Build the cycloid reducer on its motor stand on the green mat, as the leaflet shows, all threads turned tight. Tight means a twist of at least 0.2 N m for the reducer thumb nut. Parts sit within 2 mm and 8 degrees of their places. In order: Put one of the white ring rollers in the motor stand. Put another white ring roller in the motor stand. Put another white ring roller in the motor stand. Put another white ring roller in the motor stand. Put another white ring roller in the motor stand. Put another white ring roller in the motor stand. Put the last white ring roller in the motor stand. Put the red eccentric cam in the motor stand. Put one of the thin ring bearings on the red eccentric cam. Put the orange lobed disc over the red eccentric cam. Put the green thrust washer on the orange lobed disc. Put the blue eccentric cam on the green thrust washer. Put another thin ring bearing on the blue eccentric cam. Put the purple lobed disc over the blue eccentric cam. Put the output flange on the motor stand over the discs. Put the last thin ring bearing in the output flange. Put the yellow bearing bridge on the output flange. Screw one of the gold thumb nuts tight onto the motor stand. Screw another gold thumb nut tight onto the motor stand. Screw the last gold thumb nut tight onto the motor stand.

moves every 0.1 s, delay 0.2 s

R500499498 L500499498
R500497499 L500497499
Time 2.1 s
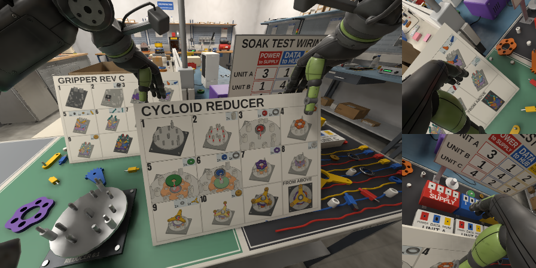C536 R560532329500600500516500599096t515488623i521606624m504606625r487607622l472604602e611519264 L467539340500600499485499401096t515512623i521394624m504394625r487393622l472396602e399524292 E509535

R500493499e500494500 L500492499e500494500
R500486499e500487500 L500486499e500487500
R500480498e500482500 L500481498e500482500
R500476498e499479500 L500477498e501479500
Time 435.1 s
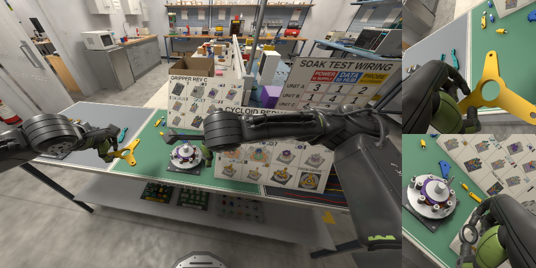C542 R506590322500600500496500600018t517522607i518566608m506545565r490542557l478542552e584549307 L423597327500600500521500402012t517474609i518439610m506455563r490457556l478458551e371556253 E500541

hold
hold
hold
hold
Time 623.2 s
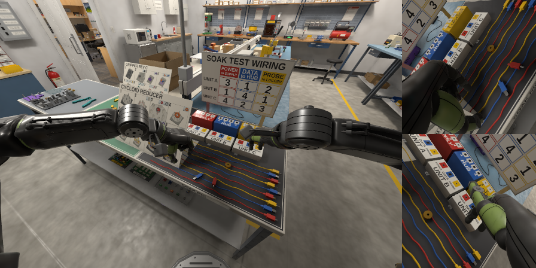C542 R549588323500600500501500600000t556604574i520576625m504633618r490574620l460623585e622552276 L485599327500600500419500442027t515482624i515424626m506457574r490460566l479461559e393547291 E500541

R529469485500490500500 L536509511501507499500i500502499
R523475488500492500500 L534509513501506500500
R517482491500494499500 L534510514500506500500i500501500
R508490495 L534510515500507499500
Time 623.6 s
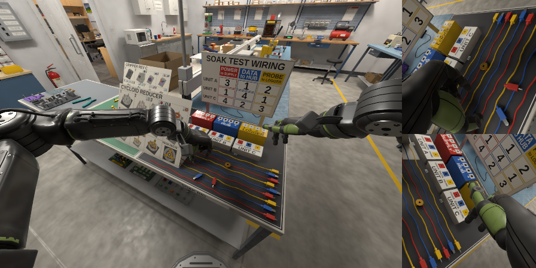C542 R563574316500600500485500599000t556604574i520576625m504633618r490574620l460623585e631551257 L502603330500600500413500451026t515481624i515425625m506457574r490460566l479461559e407548301 E500541

L534512515501507499500e535509513
L533517515501506499500e535512511
R499499498 L531522513501504500500e535517510
R499499498 L523523509501502500500e528515506
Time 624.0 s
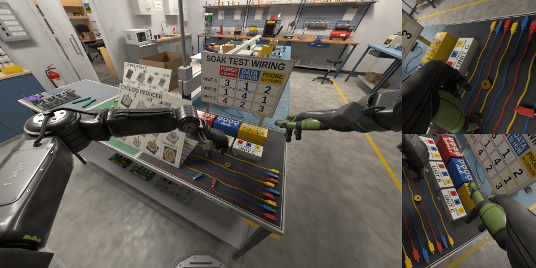C542 R568569314500600500479500598000t556604574i520576625m504633618r490574620l460623585e632551252 L517608337500600500408499460025t515481624i515426625m506457574r490460566l479461559e422552308 E500541

L513519504
L504511501
L500502499500500499500
L499499499
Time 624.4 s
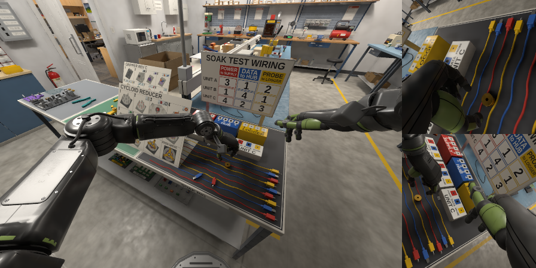C542 R568569313500600500479500598000t556604574i520576625m504633618r490574620l460623585e632550252 L528617342499600500407499464025t515481624i515426625m506457574r490460566l479461559e434558311 E500541

hold
hold
L499499499
hold
R498499499
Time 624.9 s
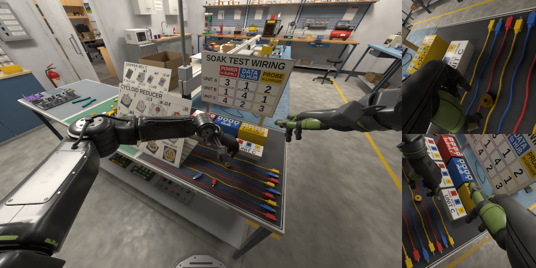C542 R568568314500600500479500598000t556604574i520576625m504633618r490574620l460623585e632550252 L528618342500600500407500464025t515481624i515426625m506457574r490460566l479461559e434559311 E500541

hold
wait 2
L502505496
L504512493
L504516493
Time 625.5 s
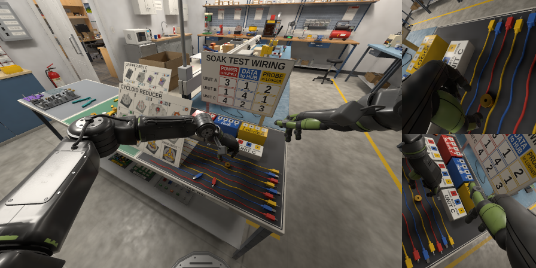C542 R568569314500600500479500598000t556604574i520576625m504633618r490574620l460623585e632550252 L528618342500600500407500464025t515481624i515426625m506457574r490460566l479461559e434559311 E500541

L503515495
L501513497
L499509498
L498504499
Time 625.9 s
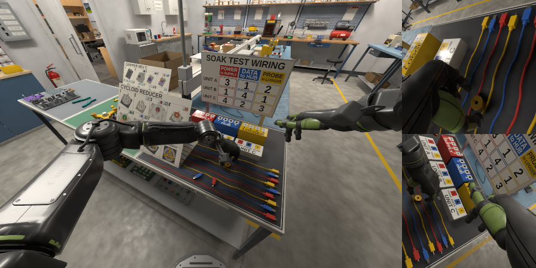C542 R568569314500600500479500598000t556604574i520576625m504633618r490574620l460623585e632550252 L530625340500600500407500464025t515481624i515426625m506457574r490460566l479461559e436562311 E500541

L499501499
hold
hold
Lt500496500i500504500
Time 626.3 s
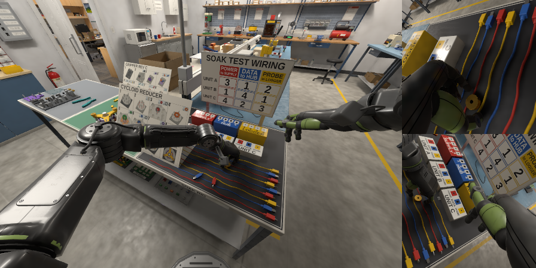C542 R568568314500600500479500598000t556604574i520576625m504633618r490574620l460623585e632550252 L530627340500600500407500464025t515481624i515426625m506457574r490460566l479461559e436564311 E500541

L498500499
Li500504500
Lt500496500i500505500
hold
Lt500496500i500505500
Lt500496500i500505500
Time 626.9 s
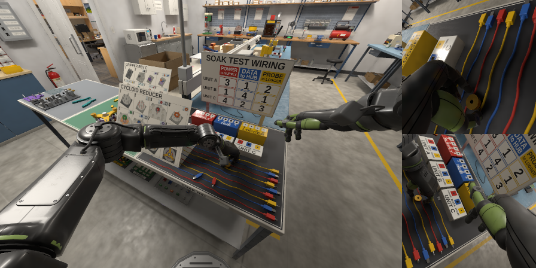C542 R568569314500600500479500598000t556604574i520576625m504633618r490574620l460623585e632550252 L530627340500600500407500464019t515477624i515430625m506457574r490460566l479461559e436564311 E500541

Li500505500
Lt500496500i500506500
Lt499496500i500507500
Lt500496500i501507499
Lt500499500i501504499
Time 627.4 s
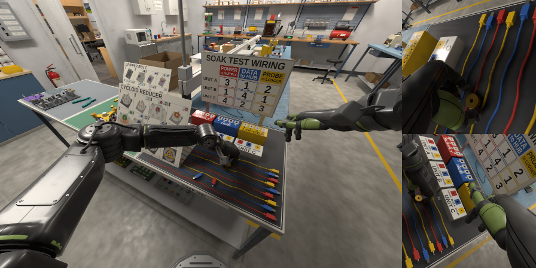C542 R568569314500600500479500598000t556604574i520576625m504633618r490574620l460623585e632550252 L530627340500600500407500464013t515473624i515434626m506457574r490460566l479461559e436564311 E500541

Lt501495499i501508498m500500499r500500499
Lt501489497i502512496m500500497r500500497l500500497
Lt501487496i502515495
Li502514496m500500497r500500497l501500497
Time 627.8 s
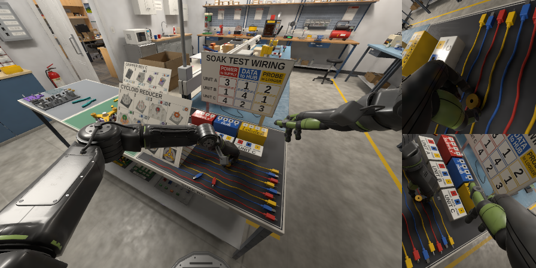C542 R568569314500600500479500598000t556604574i520576625m504633618r490574620l460623585e632550252 L530627340500600500407500464011t515472625i515436626m506456574r490460565l479461559e436564311 E500541

Lm500500497r500500497l501499498
Lt501487497m500500497l501499498
Lt501486496m500500497r500500497l500500498
Lm500500497r500500497l500500498
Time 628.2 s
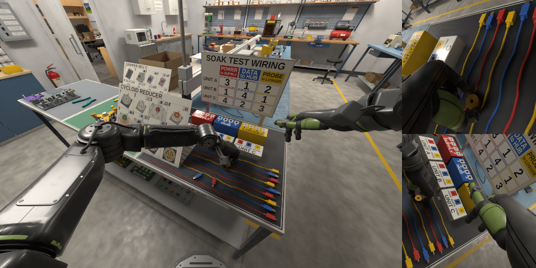C542 R568568314500600500479500598000t556604574i520576625m504633618r490574620l460623585e632550252 L530627340500600500407500464011t515472624i515437625m506456570r490460562l479460555e436564311 E500541

hold
L498500499t501487497m500500497r500499498l500499498
L498495499
L499490499m500500497r499499498
L499486499
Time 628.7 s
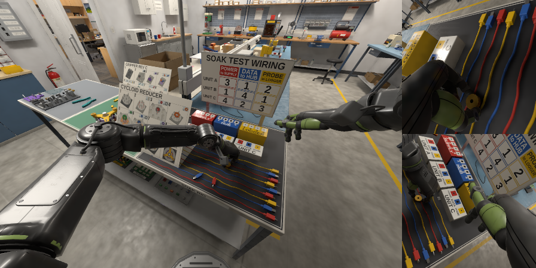C542 R568569314500600500479500598000t556604574i520576625m504633618r490574620l460623585e632550252 L530627340500600500407500464010t515472624i515437626m506456566r491460558l479460553e436564311 E500541

L499485499t502486496m500499498r499499499l500499499
L499485499e502490501
L499486498
L499491498i502514496r500498499
